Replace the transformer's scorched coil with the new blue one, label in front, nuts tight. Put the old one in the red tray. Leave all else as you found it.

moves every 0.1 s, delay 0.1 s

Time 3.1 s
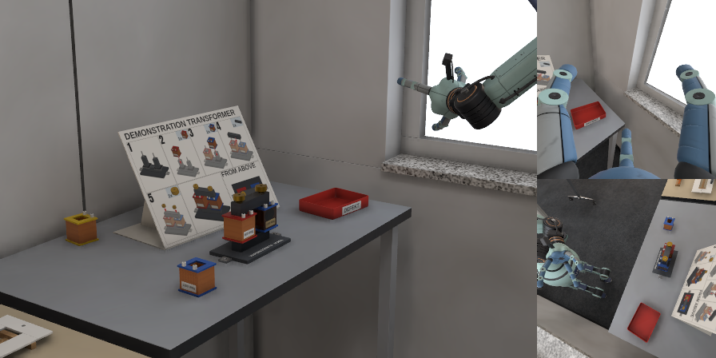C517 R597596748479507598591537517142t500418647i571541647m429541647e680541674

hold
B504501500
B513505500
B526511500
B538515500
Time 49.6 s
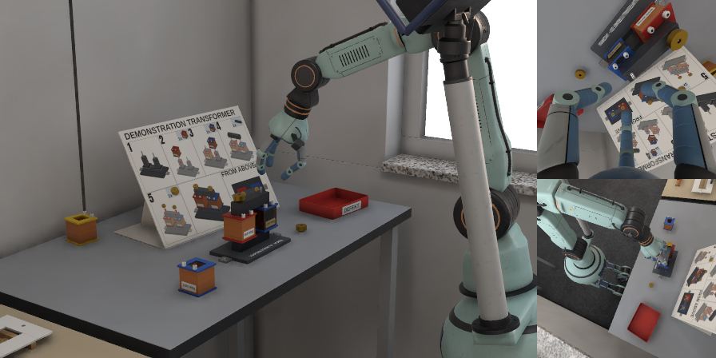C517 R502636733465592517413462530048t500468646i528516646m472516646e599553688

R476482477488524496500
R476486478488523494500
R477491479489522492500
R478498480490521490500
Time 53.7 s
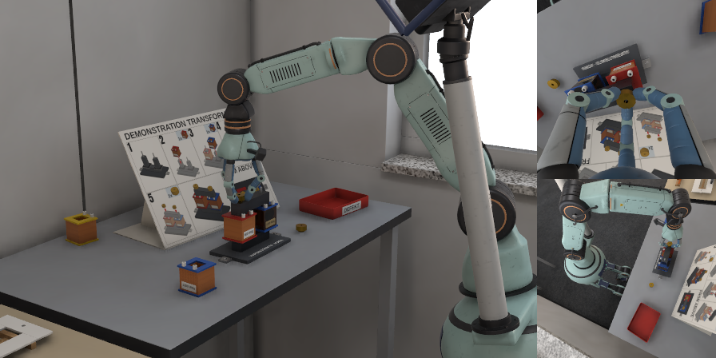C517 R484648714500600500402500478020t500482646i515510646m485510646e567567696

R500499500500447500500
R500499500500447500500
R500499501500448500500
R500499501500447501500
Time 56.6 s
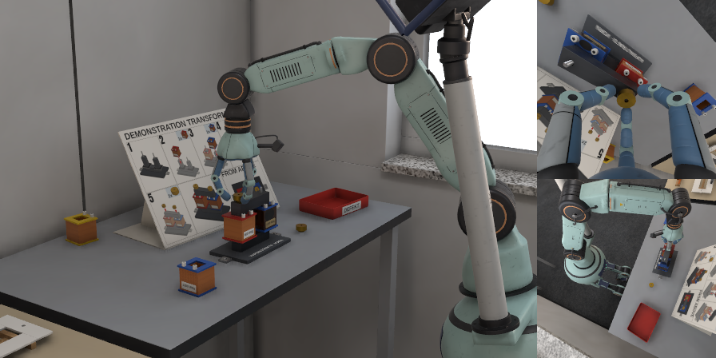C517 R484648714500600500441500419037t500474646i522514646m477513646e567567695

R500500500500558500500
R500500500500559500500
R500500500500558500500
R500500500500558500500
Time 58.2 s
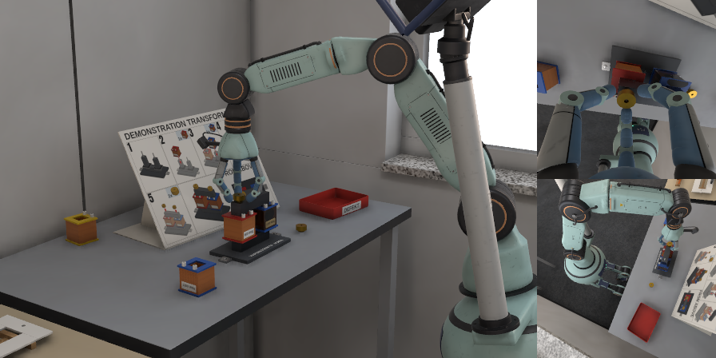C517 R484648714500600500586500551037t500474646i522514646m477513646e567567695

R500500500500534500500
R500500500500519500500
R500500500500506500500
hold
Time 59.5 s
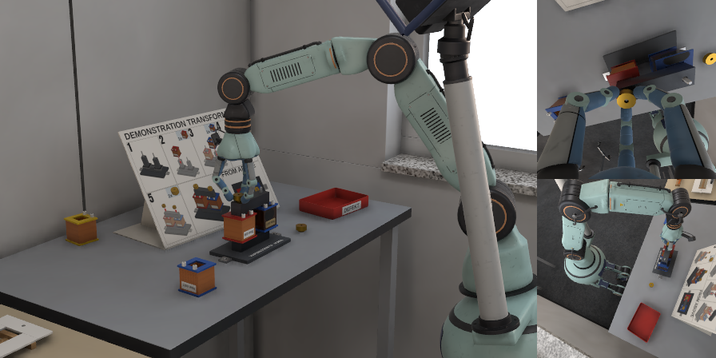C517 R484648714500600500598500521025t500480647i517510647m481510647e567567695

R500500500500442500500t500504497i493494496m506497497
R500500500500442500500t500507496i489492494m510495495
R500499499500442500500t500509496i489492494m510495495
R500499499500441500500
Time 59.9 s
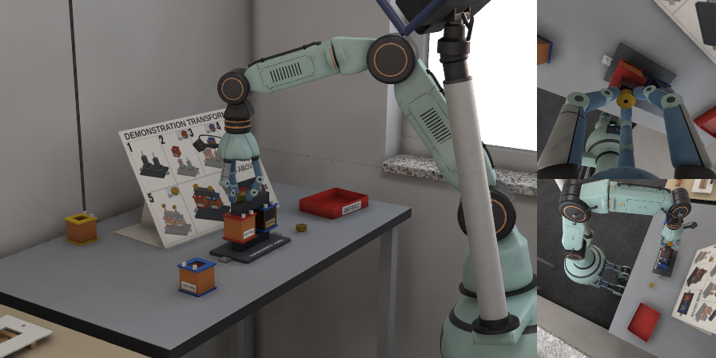C517 R484648714500600500549500587023t500481646i516510646m483509646e567567695

R500499500499441500500t500508497
R501499500499441500500i490492494
R501499500500441500500
R500499500500440500500
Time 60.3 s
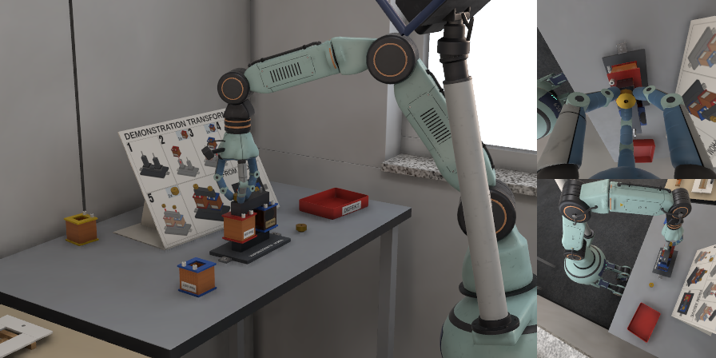C517 R484648714500600499463500593022t500481646i516510646m483510646e567567696

R500499500500440500500
R501499500500441500500
R501499500500441500500
R500499500500440500500
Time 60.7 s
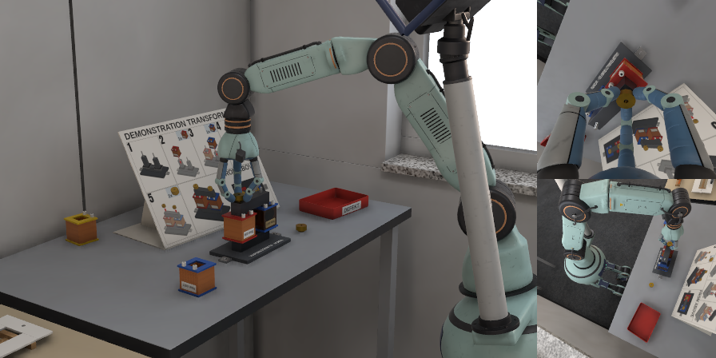C517 R484648714499600500405500530022t500481646i516510646m483510646e567567695

R500499500500440500500i490491495
R500499500500441500500
R500499501500441500500
R500499501500441500500
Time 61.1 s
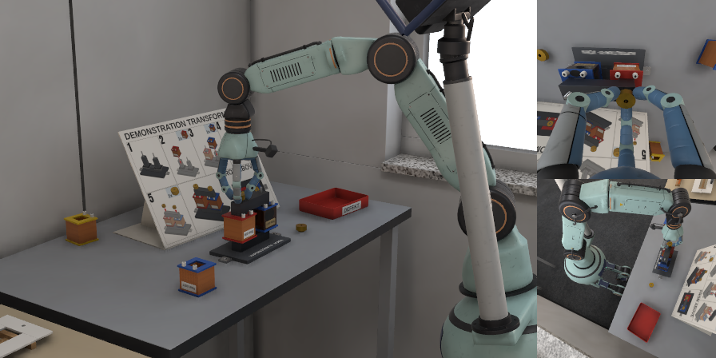C517 R484648714500600500417499444022t500481646i516510646m484510646e567567695

R500499500500441500500
R500499500500441500500
R500499500500441500500
R500499500500440501500
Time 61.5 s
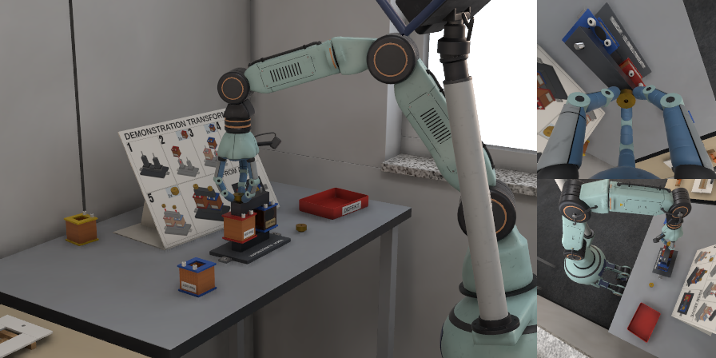C517 R484648714500600500492500400022t500481646i516510647m484510646e567567695

R500499500500440501500
R500499500500443500500
R499499500500452500500
R499499500500464500500
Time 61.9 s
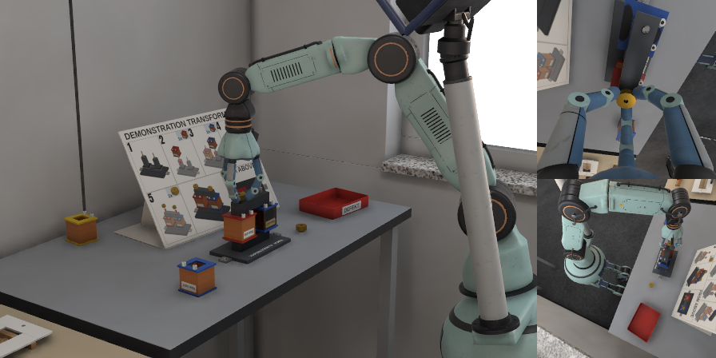C517 R484647714500600500572500431022t500481646i516510647m484510646e567567695

R500499500500481500500
R500499500500494500500
hold
Rt500507497i491492495m506495497
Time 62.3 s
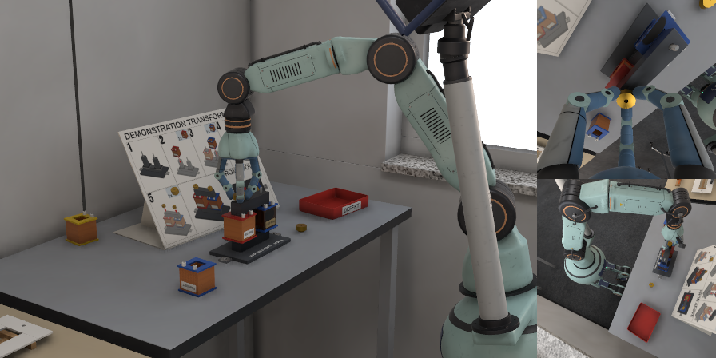C517 R484647714500600500591500459022t500481646i516510647m484510646e567567695

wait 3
R499498499t500506498i493493496m504497498
hold
R500498500t500506497i492492495m505496497
Rt500507496i490491494m506495497
Rt500508496m507495496
R499498500500501501500t500504498i495495497m504497498
R499498500500503501500t500500501i500500501m500501500
R500498500500511500500t500498500i502501500m498501500
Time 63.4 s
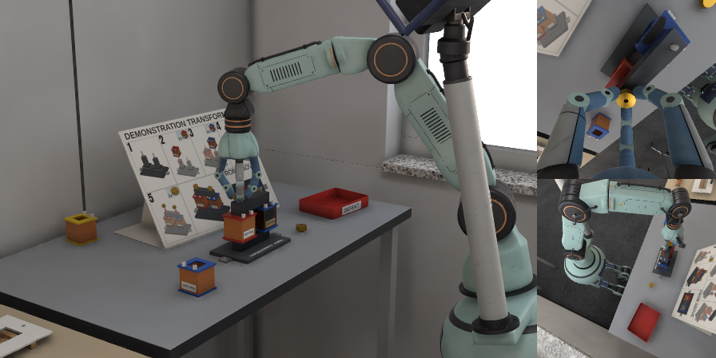C517 R484647714500600500591500458023t500481646i517510647m483510646e567567695

R500499500500523500500t500496500i503502500m496502500
R500500500500536500500t500494500i506503499m494502500
R500500500500549499500i505503499m495502500
R500501500500556499500m497501500
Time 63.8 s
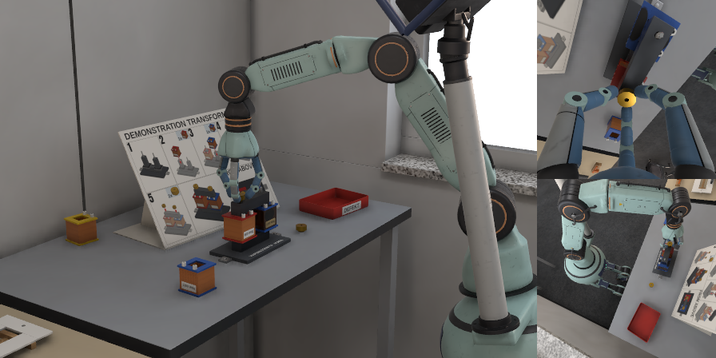C517 R484647714499600500572500430031t500477647i520512647m480512646e567567695

R500501500500558500500
R500500500500558500500
R500500500500559500500
R500500500500559500500
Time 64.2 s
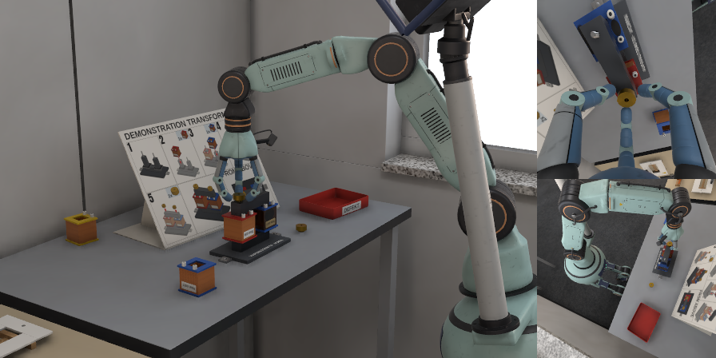C517 R484647714500600500494500400037t500474647i523514646m477513646e567567695

R500500500500559500500i499499500
R500500500500559500500
R500500500500559500500
R500500500500558500500
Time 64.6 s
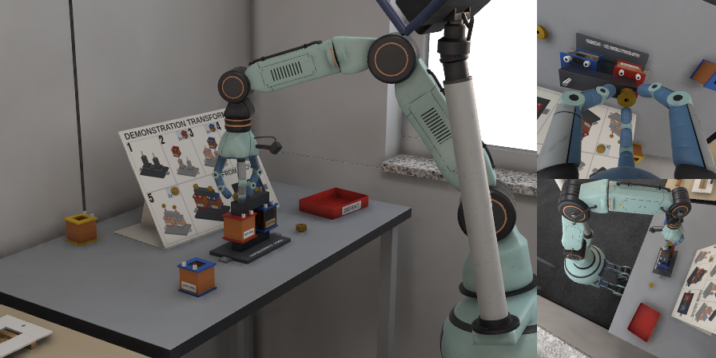C517 R484647714499600500418499443037t500474647i523513646m477513646e567567695

R500500500500558500500
R500500500500559500500
R500500500500558500500
R500500500500558500500
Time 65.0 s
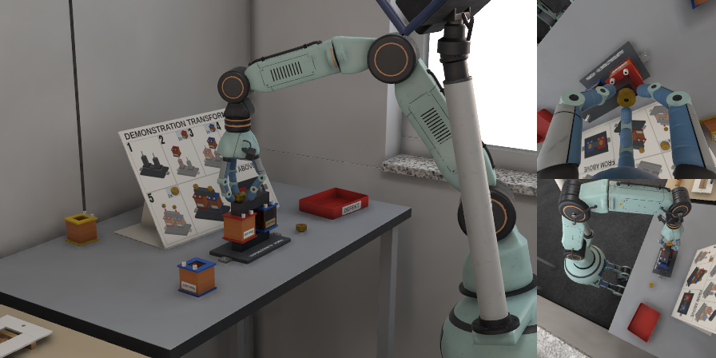C517 R484647714500600500404500527036t500474647i522513646m477513646e567567695

R500500500500558500500
R500500500500559500500
R500500500500559501500
R500500500500559501500
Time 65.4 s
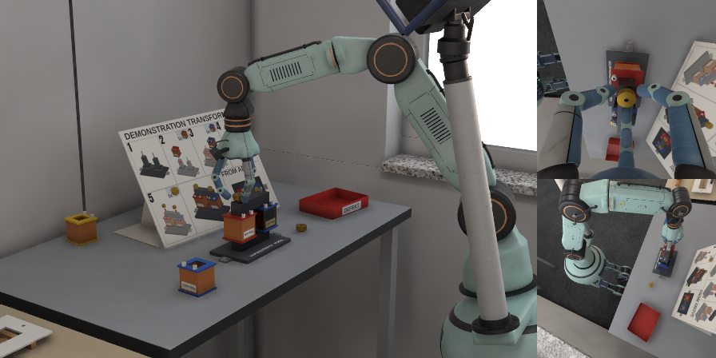C517 R484647714500600500460500592036t500474647i522513646m477513646e567567695

R501500500500559500500
R500500500500558500500
R500500500500559500500
R500500500500558500500
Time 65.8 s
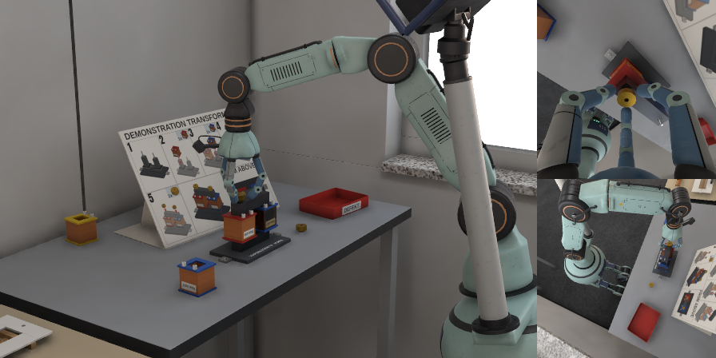C517 R484647714500600500546500589036t500474647i522513646m477513646e567567695

R500500500500558500500
R500500500500553500500
R500500500500542500500
R500500500500527500500
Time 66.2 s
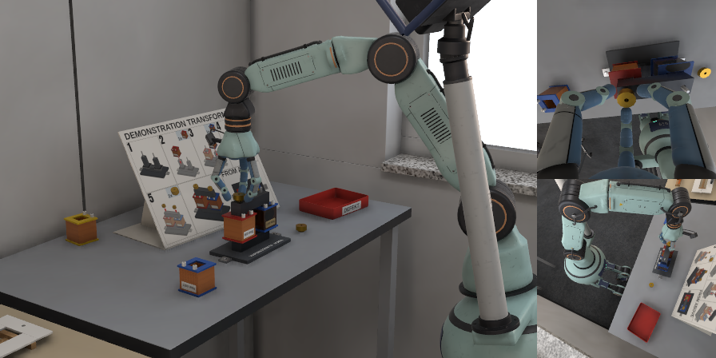C517 R484647714500600500599501516036t500474647i522513646m477513646e567567695

hold
R500500500500502500500
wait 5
R500501500
hold
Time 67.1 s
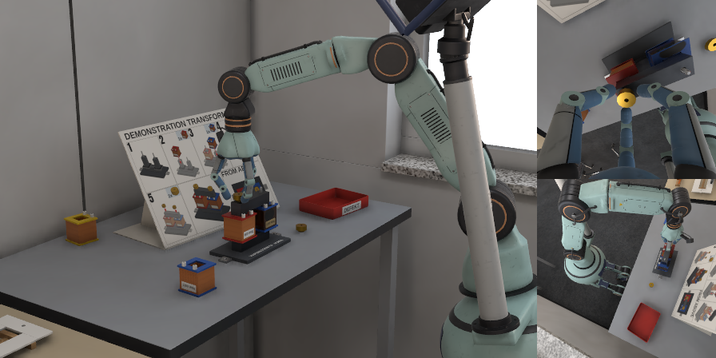C517 R484647714499600499600501500036t500474647i522513646m477513646e567567695

hold
hold
Rt500506500i496498501m504498501
hold
Rt500506500i496498500m504498500
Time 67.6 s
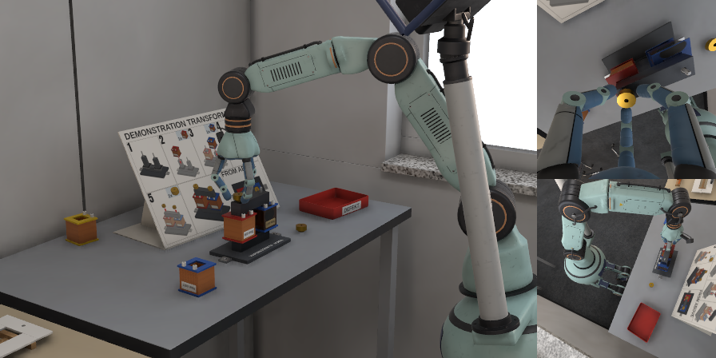C517 R484647714499600499600501500032t500477647i521512647m478512647e567567695

R500500500500497500500t500506500i495497500m506497500
R500500500500486500500t500501500i495497500m506497500
R501500500500473500500i495497500m505497500
R501500500500458500500t500505498i497498498m504498498
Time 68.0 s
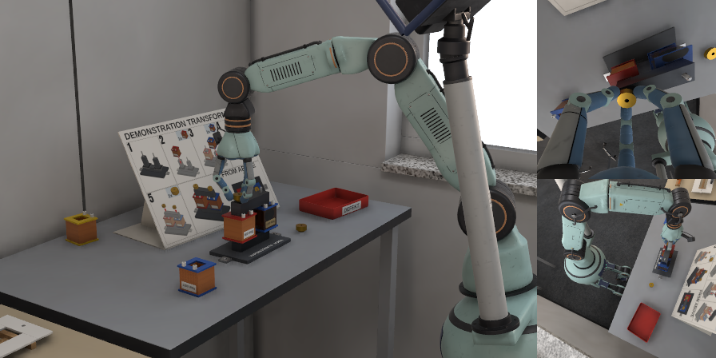C517 R484647714499600499599501514024t500480648i517510648m482509648e567567695

R500500500500447500500t500509497i493495496m508497496
R499500500500443500500t500512495i490492494m511495494
R500500500500440500500i490491494m511494494
R500499500500440500500i491490494
